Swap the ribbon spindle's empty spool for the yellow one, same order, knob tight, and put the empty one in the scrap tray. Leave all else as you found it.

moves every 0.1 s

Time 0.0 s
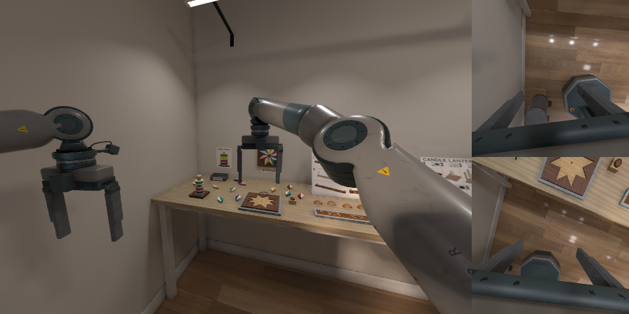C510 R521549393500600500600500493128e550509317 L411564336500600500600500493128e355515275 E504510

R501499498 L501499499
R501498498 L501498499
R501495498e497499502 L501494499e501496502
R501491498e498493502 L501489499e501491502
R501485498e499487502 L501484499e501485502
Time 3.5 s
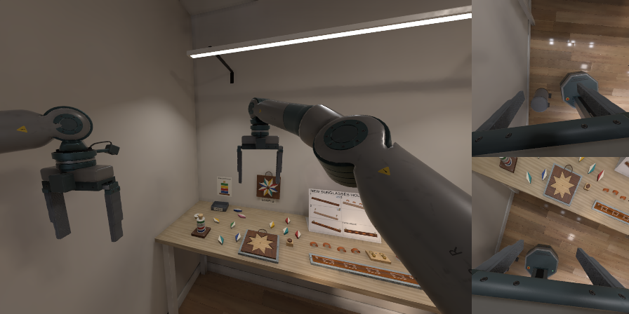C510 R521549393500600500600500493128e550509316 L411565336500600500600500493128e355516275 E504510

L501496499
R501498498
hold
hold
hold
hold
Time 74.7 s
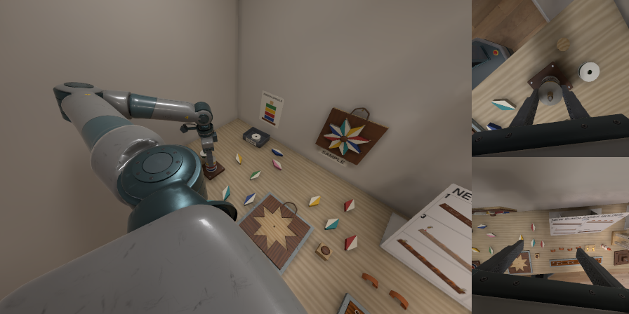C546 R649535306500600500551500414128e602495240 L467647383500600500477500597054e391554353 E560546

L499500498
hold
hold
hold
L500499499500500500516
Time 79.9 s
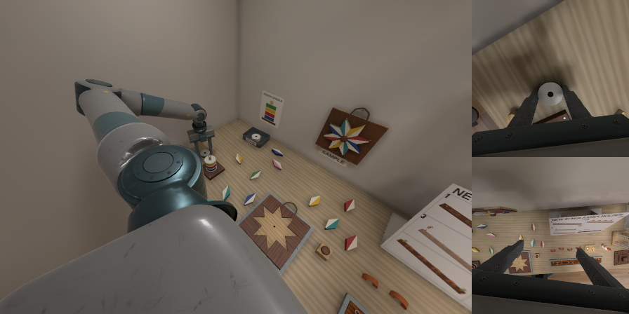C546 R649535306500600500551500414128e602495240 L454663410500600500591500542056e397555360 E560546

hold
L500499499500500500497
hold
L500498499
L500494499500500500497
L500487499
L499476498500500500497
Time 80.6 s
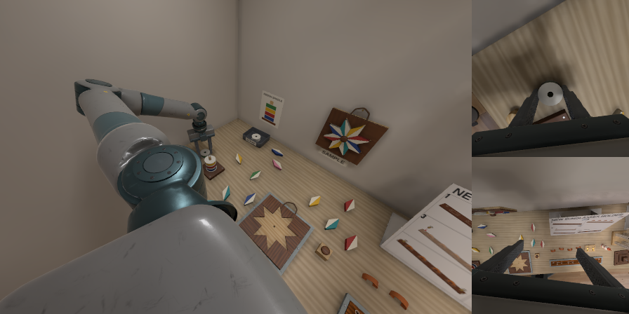C546 R649535306500600500551500414128e602495240 L454661410500600500591500542056e397554360 E560546

L499464498e490500490
L500450498e488499488
L500440498500499500500e487498487
L502435495500492500500e490498489
L503437490500483500500
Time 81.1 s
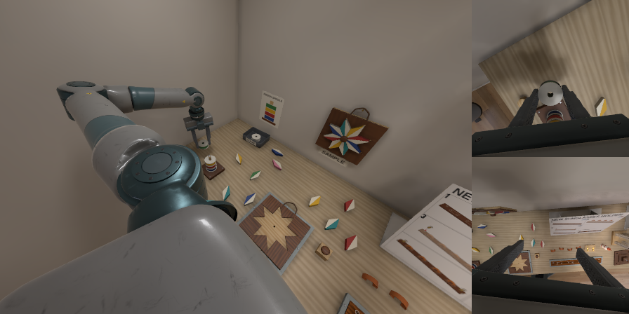C546 R649535306500600500551500414128e602495240 L454641409500600500590500544056e392554354 E560546

L508451482500467500500
L510467474500453500500e495498494
L513483469499443500500e496499496
L513492468499439500500e498501497
L514498467499438500500e497502497
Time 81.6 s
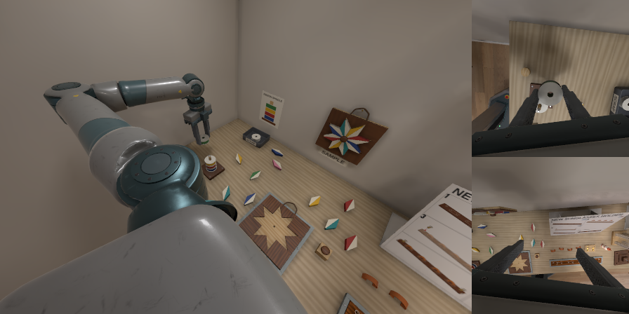C546 R649535306500600500551500414128e602495240 L459628400500600500545500589056e389553351 E560546

L514500467500439500500e500503499
L514502466500449500500
L514505465500463500500
L513506469499479499500
L510506476
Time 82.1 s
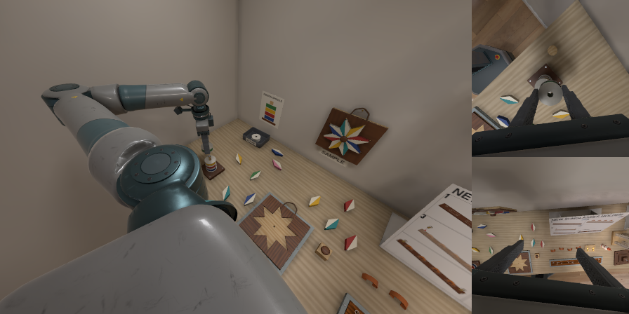C546 R649535306500600500551500414128e602495240 L465629386500600501479499598056e388554350 E560546

L506503485
L503501491500499500500
L501499496500500500500
L500499498
hold
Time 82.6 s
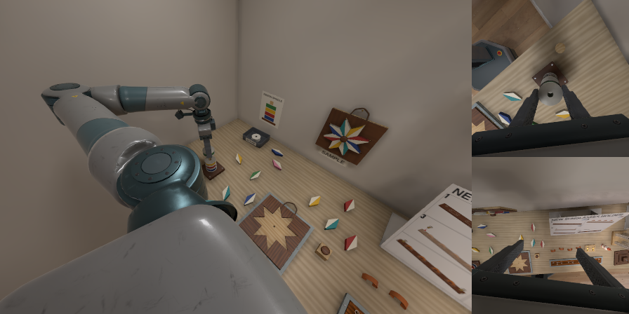C546 R649535306500600500551500414128e602495240 L466631383500600500477500597056e388553350 E560546

hold
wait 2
L500502498
L500506498
L500509498
L499510499e502503502
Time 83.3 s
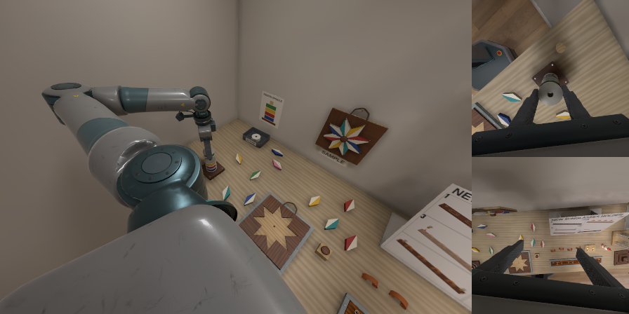C546 R649535306500600500551500414128e602495240 L466633383500600500477500597056e388553350 E560546

L499511499e503503503
L499511499e503502503
L500510499e504501504
L500508498e503502503
hold
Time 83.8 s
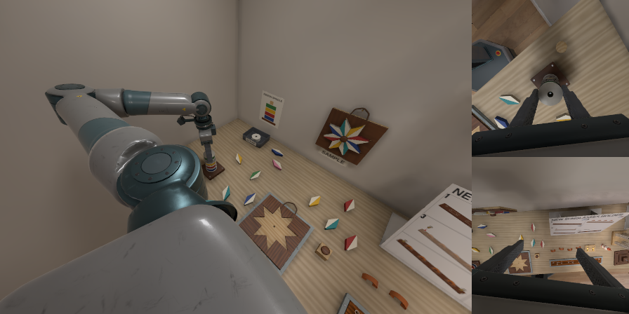C546 R649535306500600500551500414128e602495240 L466638383500600500477500597056e389554350 E560546

hold
hold
hold
L499503499
L499507499
L499510499
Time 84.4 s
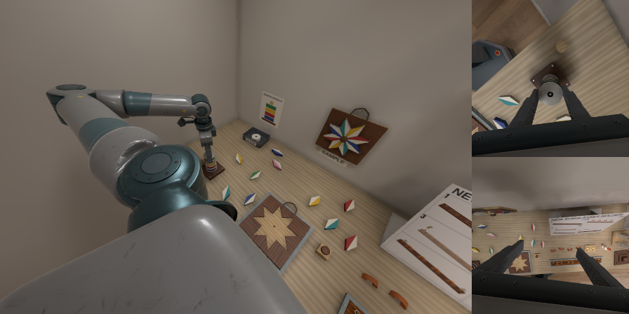C546 R649535306500600500551500414128e602495240 L466640383500600500477500597056e389554351 E560546

L500509498
L500506498
hold
hold
hold
hold
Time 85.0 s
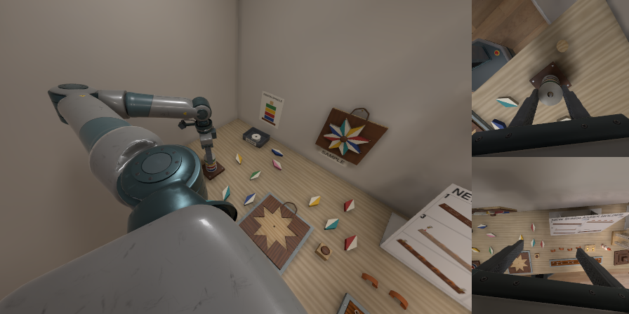C546 R649535306500600500551500414128e602495240 L466642383500600500477500597056e389554351 E560546

L499499499500500500515
hold
hold
L500499499
L500496499
L500491499
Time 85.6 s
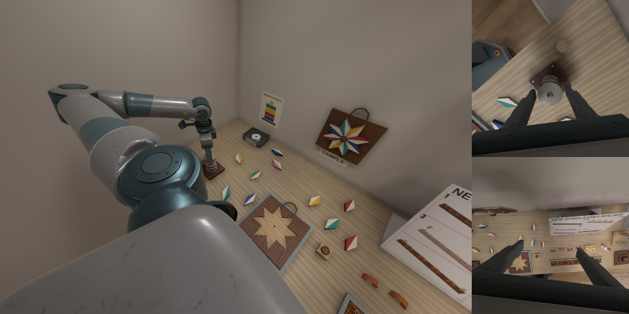C546 R649535306500600500551500414128e602495240 L466642383500600500477500597071e389554351 E560546

L499480499
L498467499
L488463501500505500500e490499488
L470469505500513500500e483500477
L451481509500521500500e475500465
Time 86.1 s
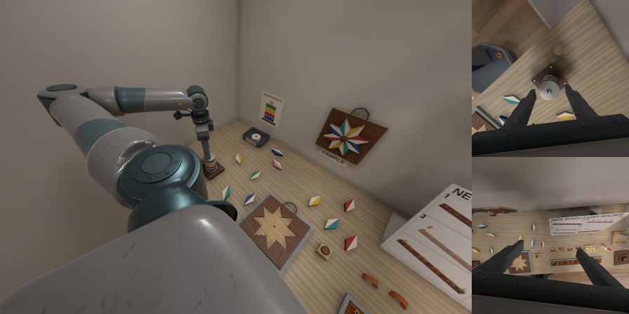C546 R649535306500600500551500414128e602495240 L464632383500600500480500598071e386553347 E560546

L438491511500527500500e473498459
L437506511500527500497e478498462
L446525510500523500500e484502471
L462540507501516501497e492505485
L480548504501509501500e498509496
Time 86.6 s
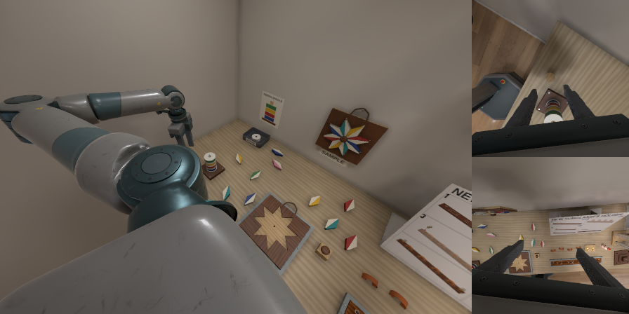C546 R649535307500600500551500414128e603495241 L440636388501600499516500599064e377554332 E560546

L492543501501504501496e503509505
L498532499e504507507
L499519498e503505505
hold
hold
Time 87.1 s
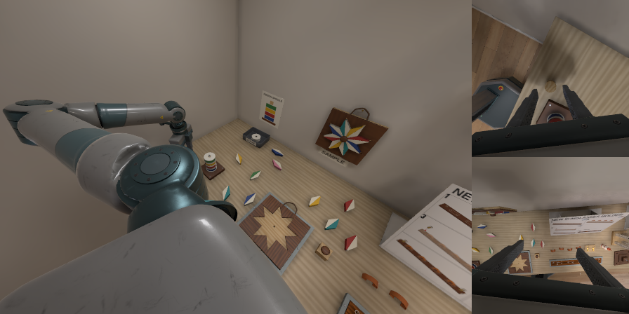C546 R649535306500600500551500414128e602495240 L438649389500600500520500598060e378556333 E560546

hold
hold
L500503499
L500507499
L500515499
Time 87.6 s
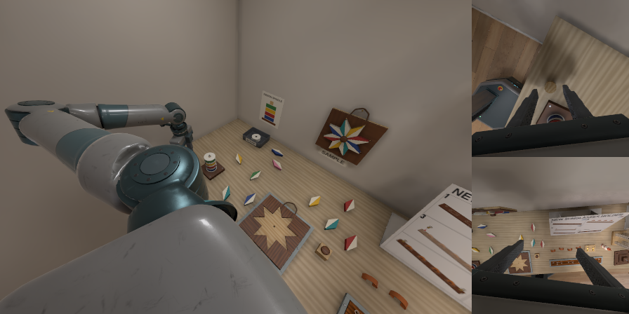C546 R649535306500600500551500414128e602495240 L438651389500600500520500598060e378557333 E560546

L500522499
L500526499e505509508
L499525499500500500497
L499519499
L500513499500500500497
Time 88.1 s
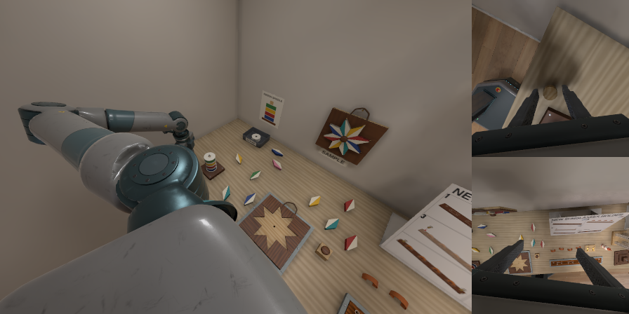C546 R649535306500600500551500414128e602495240 L438661389500600500520500598056e379559336 E560546

L500507498501500500497
L500503499501500500497
L500500498500500500496
L500499499500500500500
hold
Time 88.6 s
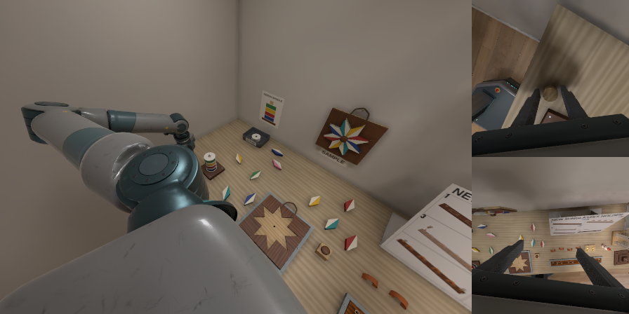C546 R649535306500600500551500414128e602495241 L438662389500600500520500598050e380559337 E560546

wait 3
L499498498500500500460
L499499498500500500460
L499499499500500500464
L500499499
L500496499
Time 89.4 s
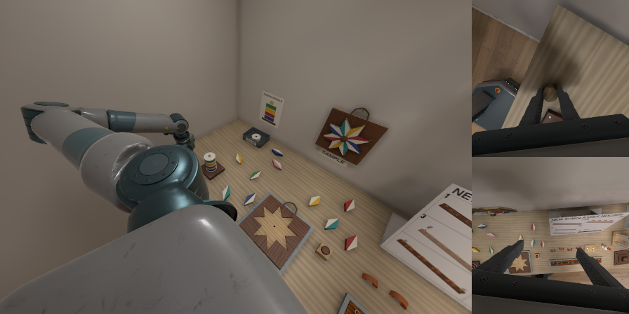C546 R649535306500600500551500414128e602495241 L438662389500600500520500598033e380559337 E560546

L500491499
L500482499
L500470499e496494494
L500457499e494494490
L499445498e493489489
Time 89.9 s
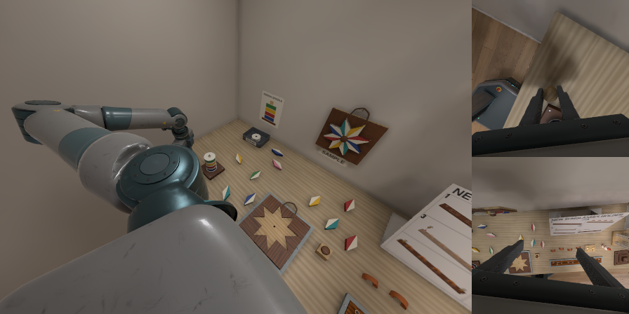C546 R649535306500600500551500414128e602495240 L438654389500600500520500598033e378557334 E560546

L502438498500496500500e494489490
L505435497500489500500e496487495
L513443496500476500500e501491502
L521461494499461500500e506495512
L529478493499448500500e510500519
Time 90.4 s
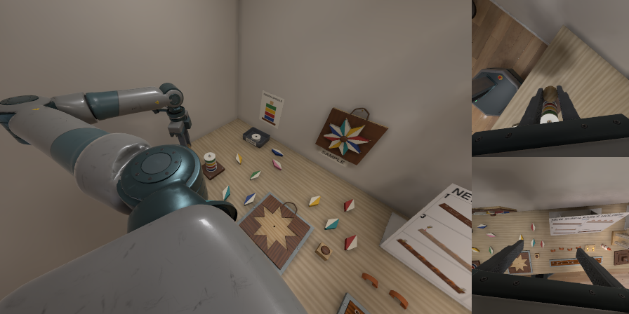C546 R649535307500600500551500414128e602495241 L441630388500600501497499600033e377553332 E560546

L532491493499442500500e511501522
L533497492500441500500e513502523
L532500491500442500500e513503522
L533501491500445500500e514504523
L534503491500459499500
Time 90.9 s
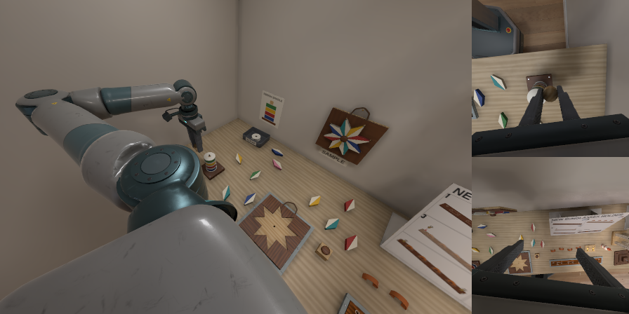C546 R649535306500600500551500414128e602495241 L455628385500600500423500564033e382554341 E560546

L534505491500474499500
L529506493500488500500
L521505495500495500500
L512502496
hold
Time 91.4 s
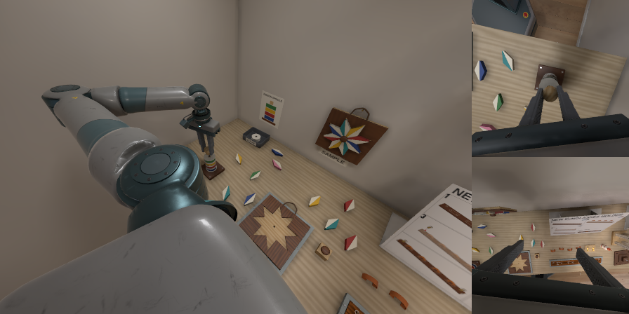C546 R649535306500600500551500414128e602495240 L466631383500600500410500545033e388554349 E560546

hold
hold
hold
hold
hold
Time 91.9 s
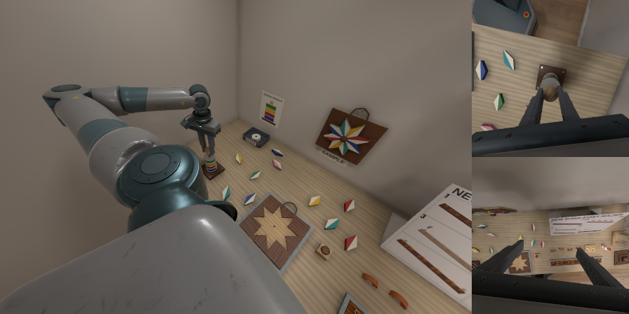C546 R649535306500600500551500414128e602495240 L466631383500600500410500545033e388554350 E560546

L500502499
L500504499
L500507499
L500507499
L500507499501500500500
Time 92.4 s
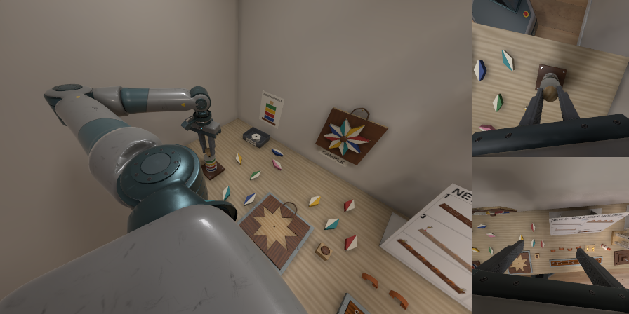C546 R649535306500600500551500414128e602495240 L467633383500600500410500545033e389554350 E560546

L499506499
L499504499
hold
hold
L500500499500523500500e502502502
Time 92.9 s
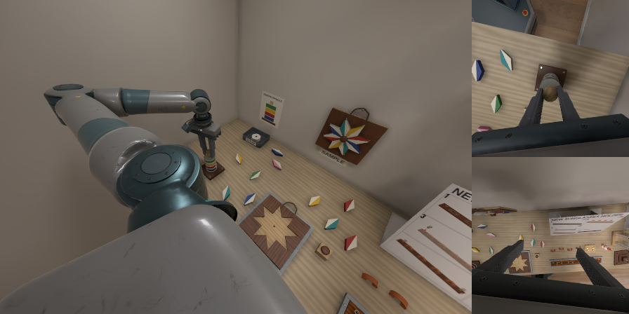C546 R649535306500600500551500414128e602495241 L466635383500600500410500545033e389554350 E560546

L500500499500546500500
L500500499500564500500e503499503
L499500499500570500500
L499500499500571500500e502498502
L499500499500571500500
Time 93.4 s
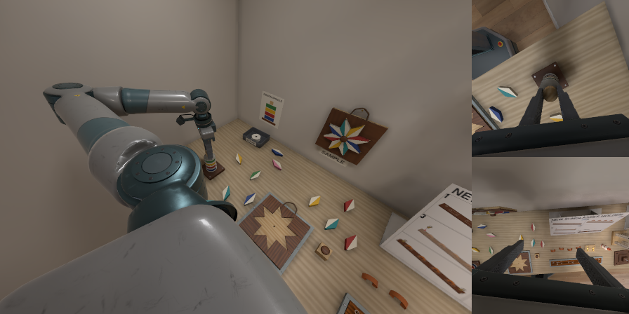C546 R649535307500600500551500414128e602495241 L466635383500600500471500596033e389553350 E560546

L499500499500571500500e502498503
L499500499500572500500
L499500499500572500500e502497503
L499500499501572500500
L500500499501572500500e503498503
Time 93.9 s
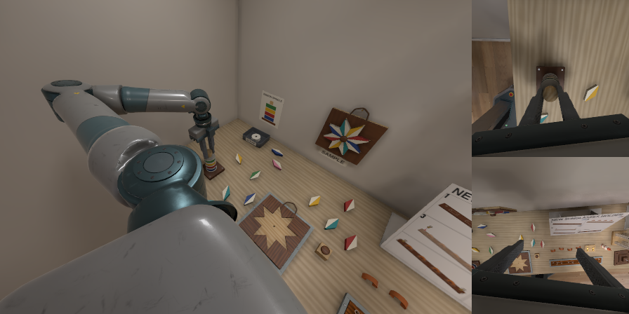C546 R649535307500600500551500414128e602495241 L466635383500600500568500573033e389551351 E560546

L500500499501572500500
L500500499500571500500e502498503
L500500499501571500500
L500500499501571500500e502498502
L500500499501572500500
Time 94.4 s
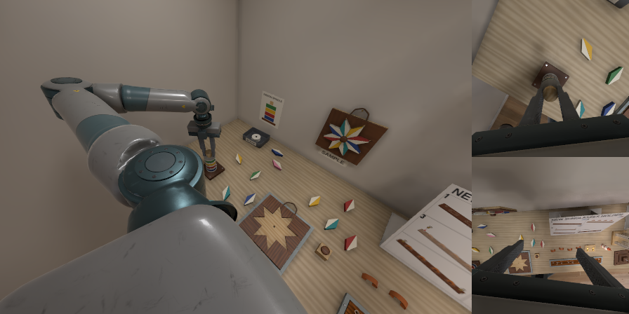C546 R649535306500600500551500414128e602495240 L466635383500600500598500479033e389550351 E560546

L500500499500572500500e501497502
L500500499500568500500
L500500499500549500500
hold
hold
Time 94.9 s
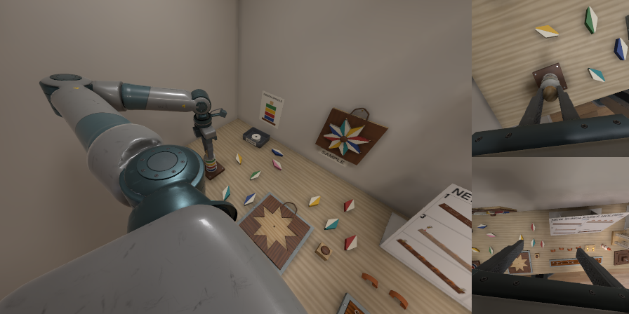C546 R649535307500600500551500414128e602495241 L466635383500600500550500414033e390548352 E560546

hold
hold
L500500499500477500514e500505501
L500499499500453500500
L500499499501434500500e501507501
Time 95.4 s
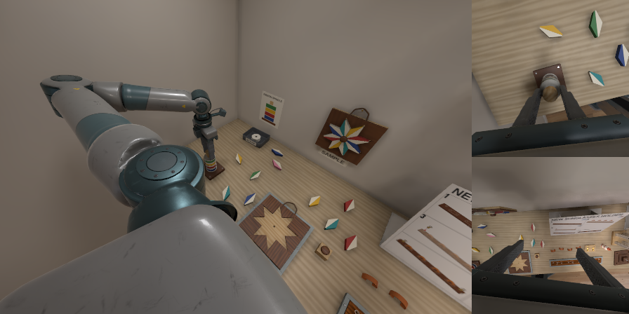C546 R649535306500600500551500414128e602495240 L466635383500600500566500425047e390549351 E560546

L499499499501428500500
L499499498500427500500e501506501
L499498499500427499500
L500498499500427499500e500505500
L500499499500427500500
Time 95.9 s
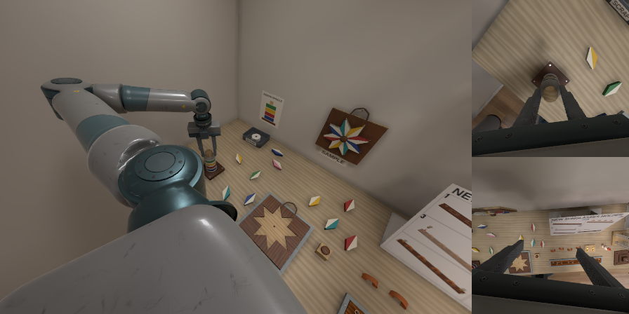C546 R649535306500600500551500414128e602495240 L466635383500600500598500521047e389550351 E560546

L500499498500427500500e501505502
L500499499500427500500
L500498499500427500500e500505501
L499498499500427500500
L499499498500427500500e501506499
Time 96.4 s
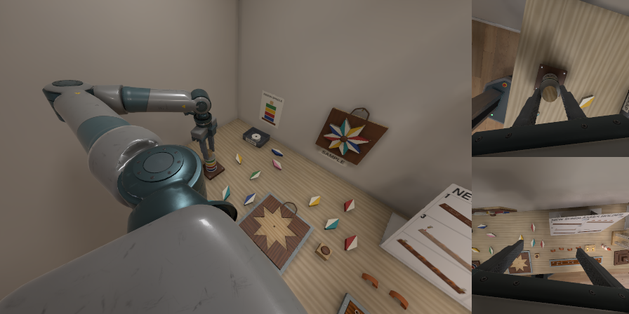C546 R649535306500600500551500414128e602495240 L466635383500600500529500596047e389552351 E560546

L499499498501427500500
L500499498501427500500e501508500
L500498499501427500500
L500498499500427500500e501506501
L500499499500427500500
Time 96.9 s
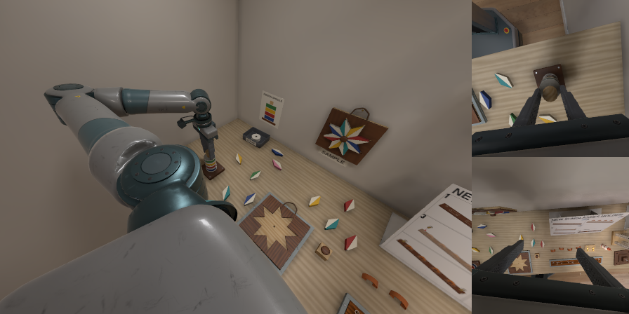C546 R649535306500600500551500414128e602495240 L466635383500600500430500571047e389554350 E560546

L500499498500427500500e502505502
L500499498500427500500
L500499499501427500500e500507500
L500498499501427500500
L500498499500427500500e501506501
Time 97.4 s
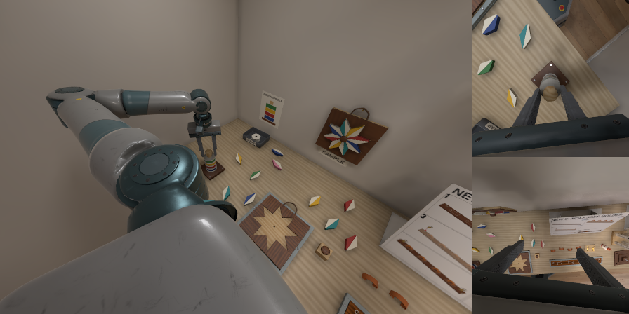C546 R649535306500600500551500414128e602495240 L466635383500600500404500473047e389556350 E560546

L500499499500427500500
L499499499500427500500e500507500
L499499498500427500500
L499499498500428500500
L500498499500444500500e502503502
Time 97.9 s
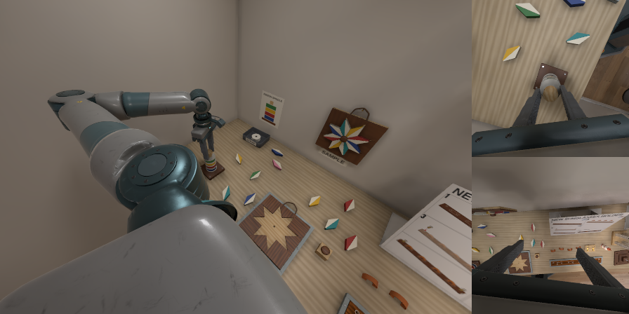C546 R649535306500600500551500414128e602495240 L466635383500600500477500403047e388558350 E560546

L500498499500467500500
hold
hold
hold
hold
L500499498501524500460
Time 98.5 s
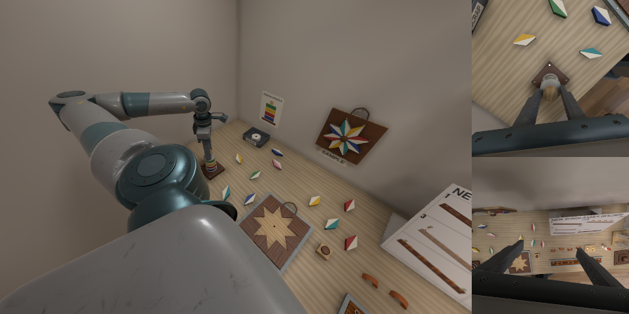C546 R649535306500600500551500414128e602495241 L466634383500600500506500400047e388558350 E560546

L500499498501547500460e502497502
L500499499500566500460
L500499499500571500490e503497503
L499499499500573500490
L499499499500573500490e502498502
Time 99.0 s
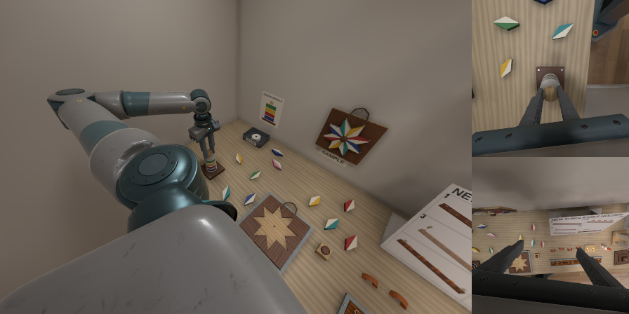C546 R649535306500600500551500414128e602495240 L466635383500600500430500429033e388557350 E560546

L499499499500573500500
L500499499500573500500e502496503
L500499499500573500500
L500499499500573500500e501497502
L500499499500573500500
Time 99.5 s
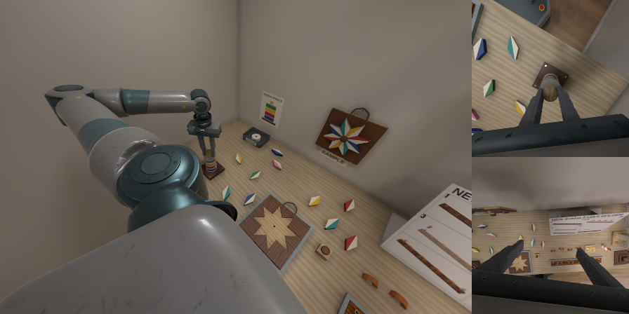C546 R649535306500600500551500414128e602495241 L466635383500600500404500527033e389554350 E560546

L500499499500573500500e501498502
L500499499500573500500
L500499499500573500500e503497503
L500499499500573500500
L500499499500573500500e502498502
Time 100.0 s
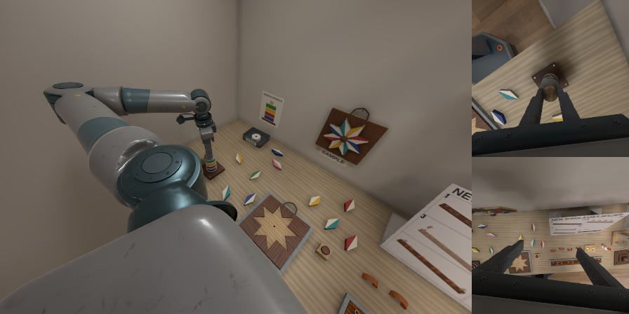C546 R649535306500600500551500414128e602495241 L466635383500600500477500597033e389553351 E560546

L500499499500573500500
L500499499500573500500e501498502
L500499499500573500500
L500499499500573500500e501497502
L500499499500573500500
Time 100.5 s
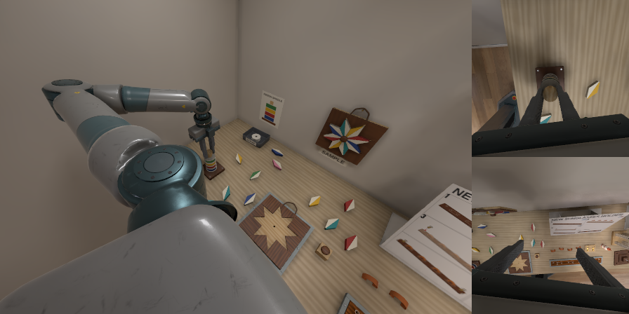C546 R649535306500600500551500414128e602495241 L466635383500600500567500574033e389551351 E560546

L500499499500573500500e501498502
L500499499500573500500
L500499499500574500500e500498501
L500499499500574500500
L500499499500573500500e501498502
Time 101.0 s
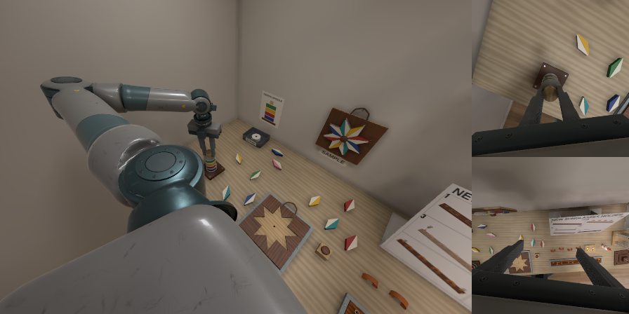C546 R649535306500600500551500414128e602495241 L466635383500600500594500466033e389549351 E560546

L500499499500572500500
L500499499500556500500
L500499499500533500500
hold
hold
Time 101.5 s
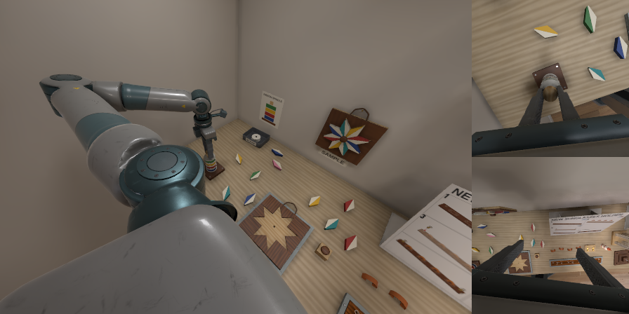C546 R649535306500600500551500414128e602495240 L466635383500600500550500413033e390548351 E560546

hold
L500499499500477500514e500505501
L500499499500453500500
L500499499500434500500e499506500
L500499499500428500500
